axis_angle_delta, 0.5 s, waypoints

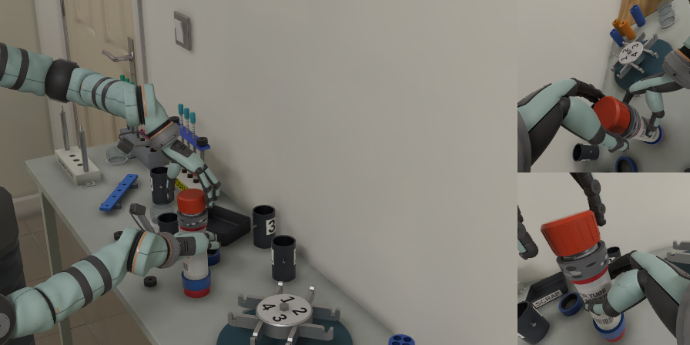R 478 -39 936, 23 83 -50, 96 -27 0, 41, tips 13 13 104, 18 67 105, 4 67 106. L 479 -31 1029, 0 1 -100, -78 62 1, 70, tips 12 2 105, 18 -80 106, 4 -80 105. Base. Camera 131 -1403 1712, 31 86 -41, 94 -34 -2

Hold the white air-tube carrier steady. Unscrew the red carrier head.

right position: 0.0 0.0 -0.3; rotation: -0.66 0.75 0.01 0.2; gripper: 2.6; thumb: 0.2 4.2 -1.7; index: 0.0 -2.9 -0.8; middle: 0.0 -1.5 -0.4
left position: 0.2 0.1 0.1; rotation: -0.01 0.01 -1.00 59.2; gripper: 5.5; thumb: 0.0 -0.7 0.0; index: 0.0 0.7 0.0; middle: 0.0 0.9 0.0
base: 0.0 0.0 0.0
